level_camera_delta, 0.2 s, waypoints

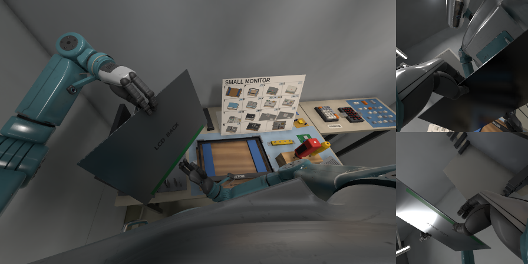R -34 482 200, -36 -91 20, -79 42 45, 24, tips 15 28 125, 21 66 126, 4 67 125. L -127 254 252, 55 77 -31, -68 64 37, 0, tips 15 -42 123, 21 -52 126, 5 -54 125. Base. Head -16 54. Camera 714, 0 81 58, 100 0 0

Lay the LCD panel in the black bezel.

R487487508503504503501t500500500i500500500m500500500 L500499500500500500500t506467481i497526486m500513493
